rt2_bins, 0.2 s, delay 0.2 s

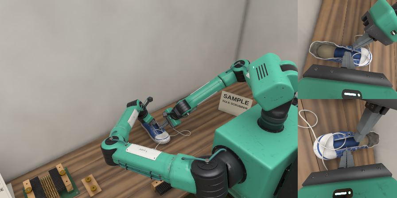R 658 -32 70, 48 31 -82, 87 -3 49, 1. L 692 16 99, -2 -57 -82, -100 4 0, 0. Base. Camera -200 650 1073, 67 -46 -59, -58 -81 -3

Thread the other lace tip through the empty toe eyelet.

0 128 128 128 128 128 128 255 128 127 127 134 128 128 254 128 128 128
